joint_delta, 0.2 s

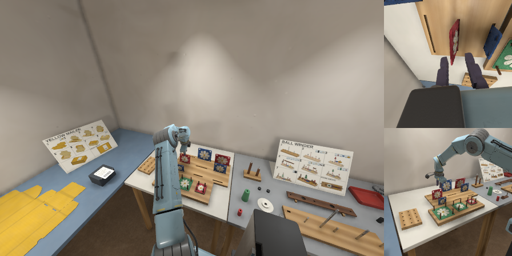R joints 56 63 -28 65 13 58 71, 296 -647 144, 0 -16 -99, -15 98 -16, 30. Torso joints 584. Base. Camera -29 99 817, 30 -82 -50, -94 -34 0

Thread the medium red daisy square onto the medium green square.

R506540482424493592560500 B500500500
